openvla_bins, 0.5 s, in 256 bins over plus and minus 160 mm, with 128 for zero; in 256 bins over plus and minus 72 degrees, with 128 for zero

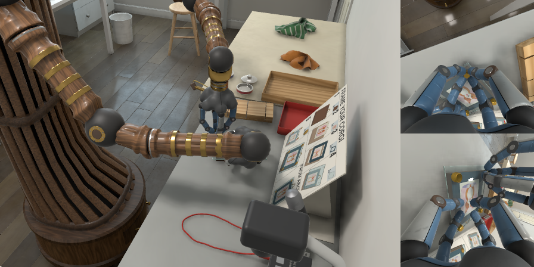R 138 48 1165, -1 5 100, 70 -71 4, 28, tips 0 -23 178, 24 0 179, 0 24 179, -24 0 179. L 61 -16 1252, -1 78 63, -13 -63 77, 12, tips 0 15 179, 17 -1 179, 0 -17 180, -15 -1 179. Base. Camera 822, 2 -77 -63

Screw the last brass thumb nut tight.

128 128 127 128 128 128 46 128 129 128 128 128 128 128 128 128 128 128 128 128 128 127 127 200 186 0 128 128 128 128 128 128 128 128 128 128 128 128 128 128 128
